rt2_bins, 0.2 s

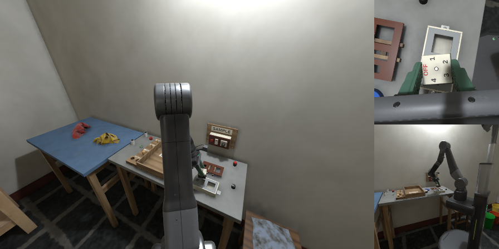R 463 -116 125, -16 -46 -87, -97 23 6, 44. Base. Camera -77 -4 720, 88 -4 -47, -4 -100 0

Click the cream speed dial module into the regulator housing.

0 113 107 120 121 123 100 181 128 128 128
